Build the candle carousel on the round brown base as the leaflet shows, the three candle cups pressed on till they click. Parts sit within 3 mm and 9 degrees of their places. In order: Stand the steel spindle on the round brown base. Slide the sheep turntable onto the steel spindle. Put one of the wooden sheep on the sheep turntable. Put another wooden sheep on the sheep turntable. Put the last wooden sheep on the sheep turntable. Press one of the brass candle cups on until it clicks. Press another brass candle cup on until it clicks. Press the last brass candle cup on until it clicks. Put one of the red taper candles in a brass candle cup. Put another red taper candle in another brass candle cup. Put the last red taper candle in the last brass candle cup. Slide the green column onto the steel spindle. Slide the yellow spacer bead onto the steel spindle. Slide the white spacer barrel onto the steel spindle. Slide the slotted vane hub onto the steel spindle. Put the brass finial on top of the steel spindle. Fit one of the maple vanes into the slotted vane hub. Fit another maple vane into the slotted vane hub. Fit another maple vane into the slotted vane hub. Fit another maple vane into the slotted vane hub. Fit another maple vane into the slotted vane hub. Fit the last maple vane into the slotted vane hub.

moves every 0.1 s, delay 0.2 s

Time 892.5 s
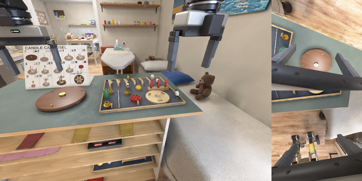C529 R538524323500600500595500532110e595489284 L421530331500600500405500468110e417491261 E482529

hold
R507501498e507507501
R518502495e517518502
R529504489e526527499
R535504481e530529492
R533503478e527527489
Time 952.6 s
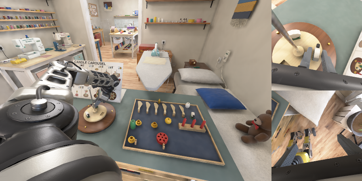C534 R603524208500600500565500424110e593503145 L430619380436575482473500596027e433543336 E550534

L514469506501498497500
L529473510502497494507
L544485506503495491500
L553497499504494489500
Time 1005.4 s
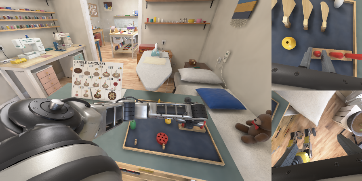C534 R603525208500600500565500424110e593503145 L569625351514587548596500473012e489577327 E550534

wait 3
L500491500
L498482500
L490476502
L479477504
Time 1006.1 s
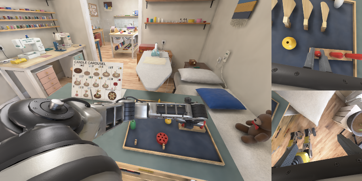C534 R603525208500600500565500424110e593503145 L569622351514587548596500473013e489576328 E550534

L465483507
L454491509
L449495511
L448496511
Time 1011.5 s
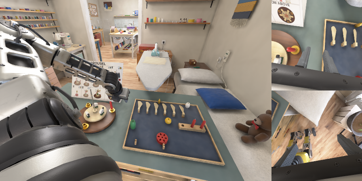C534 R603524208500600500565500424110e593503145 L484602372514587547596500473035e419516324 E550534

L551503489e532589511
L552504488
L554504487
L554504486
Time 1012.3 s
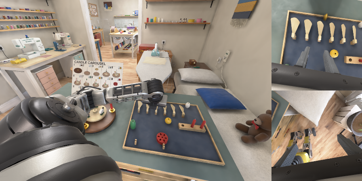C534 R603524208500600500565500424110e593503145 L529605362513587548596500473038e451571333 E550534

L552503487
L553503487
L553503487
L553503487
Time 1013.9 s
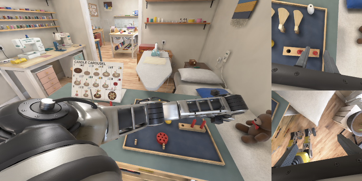C534 R603524208500600500565500424110e593503145 L593611347514586548596500473038e514570316 E550534

L500521500
L500526500
L500524500
L500522500
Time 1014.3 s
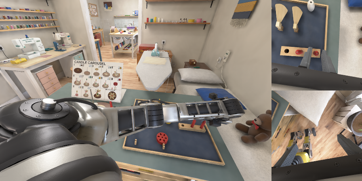C534 R603524208500600500565500424110e593503145 L593618347514587548596500473026e514572315 E550534

L500517500
L500509500
hold
hold
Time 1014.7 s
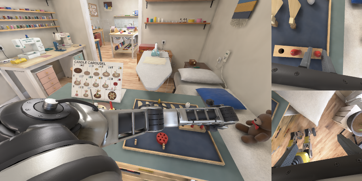C534 R603524208500600500565500424110e593503145 L593625347514587548596500473026e514574313 E550534

L500500500500500500474
hold
hold
hold
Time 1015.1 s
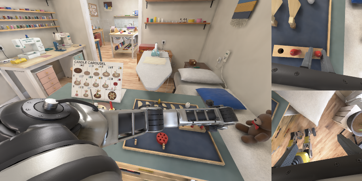C534 R603524208500600500565500424110e593503145 L593625347514586548596500473013e514574313 E550534

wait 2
L500490500
L500479500
L496468498
L489464494
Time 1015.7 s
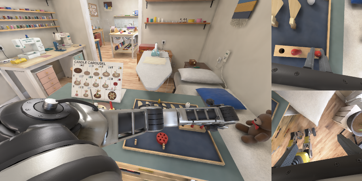C534 R603524208500600500565500424110e593503145 L593621347514586548596500473013e514573314 E550534

L474470489
L460479486
L450488493
L447494501
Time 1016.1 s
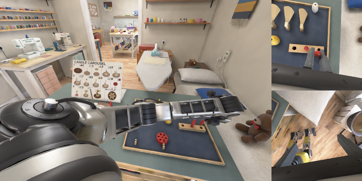C534 R603524208500600500565500424110e593503145 L583608343514586549596499472013e504575321 E550534

L446498507
L446498510
L446498511e449504512
L446499511e448501509
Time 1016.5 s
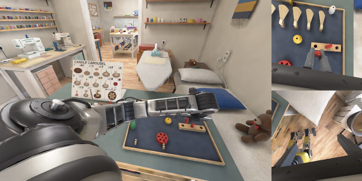C534 R603524208500600500565500424110e593503145 L560606344514586549596500472013e484579328 E550534

L446499511e446496508
L446498511
L446498511
L447498511
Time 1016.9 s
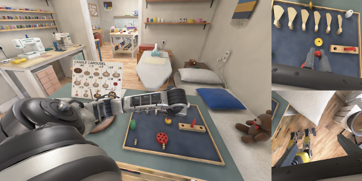C534 R603524208500600500565500424110e593503145 L537605349514586548596500472013e461577331 E550534

L447498511
L447498510
L450498510
L454498509
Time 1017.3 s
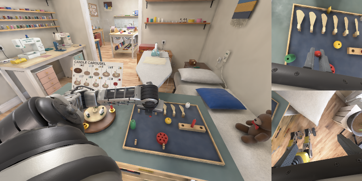C534 R603524208500600500565500424110e593503145 L514604353514586548596500473013e435563331 E550534

L458498508
L462497508
L462497508e493420486
L457498509499500500500e494430478
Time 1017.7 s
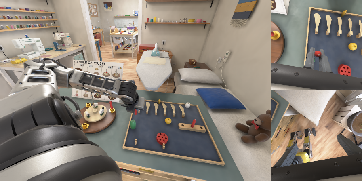C534 R603524208500600500565500424110e593503145 L496603356514586549596500473013e421529329 E550534

L450497510
L447496511
L447496510
L447497507
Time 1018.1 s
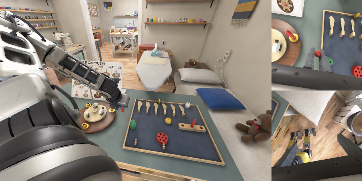C534 R603524208500600500565500424110e593503145 L476602360514587548596500473013e420503318 E550534

L446498502
L446498497
L447498493
L448498495
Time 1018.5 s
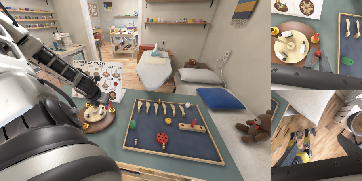C534 R603524208500600500565500424110e593503145 L452600361514587548596500473013e417493306 E550534

L448499501
L452502515
L459506529
L465513537
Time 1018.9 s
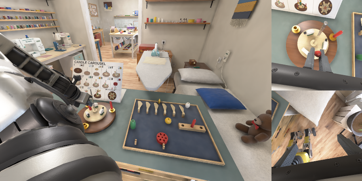C534 R603524208500600500565500424110e593503145 L430600362514587548596500473013e414491299 E550534

L469519538
L476522531
L484522523
L492515513
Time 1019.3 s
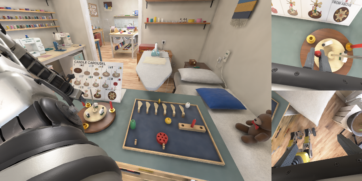C534 R603524208500600500565500424110e593503145 L417607377514587547596499472013e414500309 E550534

L497506505
hold
hold
hold
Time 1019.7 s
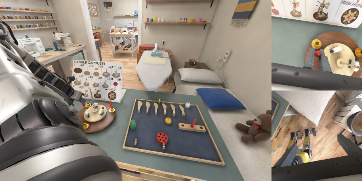C534 R603524208500600500565500424110e593503145 L414611380514587548596500473013e413505312 E550534

hold
L503501508
L506502516
L507503519
L505503518
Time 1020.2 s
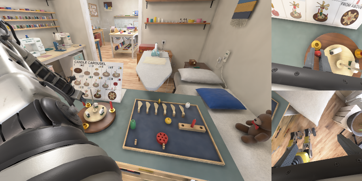C534 R603524208500600500565500424110e593503145 L415611382514587548596500473013e414505313 E550534

L503503511
L501504504
L500505501
L500506500
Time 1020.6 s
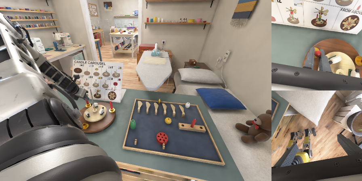C534 R603524208500600500565500424110e593503145 L417613388514587548596500473013e417508318 E550534

hold
L500501500
hold
hold
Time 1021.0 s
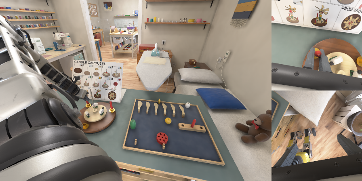C534 R603524208500600500565500424110e593503145 L417615388514587548596500473013e417510319 E550534

L500503500
L500505500
L500506500
L500506500500500500514
L500504500
hold
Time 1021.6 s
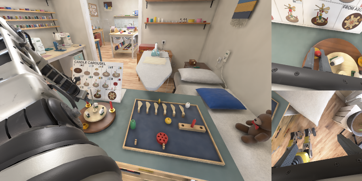C534 R603524208500600500565500424110e593503145 L417617388514587548596500473013e416512319 E550534

hold
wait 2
L500487500e506488500
L500474500
L500463499
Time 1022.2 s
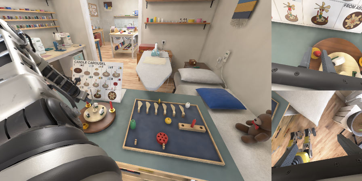C534 R603524208500600500565500424110e593503145 L417617388514587548596500473027e417510319 E550534

L501459496500500500507
L503461482
L506469467500500500507
L508488456
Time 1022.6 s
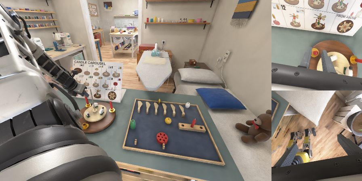C534 R603524208500600500565500424110e593503145 L417601387513587548596500473034e421496314 E550534

L511506453
L519519457
L528522464
L539519474
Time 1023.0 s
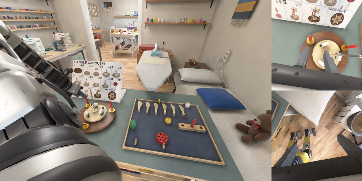C534 R603524208500600500565500424110e593503145 L422598369513586549596500473038e415491300 E550534

L547515482
L551513486e494517512
L551512487e494522516
L551511489e497525521
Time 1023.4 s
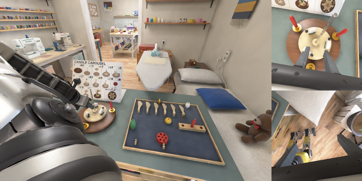C534 R603524208500600500565500424110e593503145 L439605358513587548596500473038e410498301 E550534

L552509492
L553506497501500499500
L554503502502500499500
L554501506503500499500
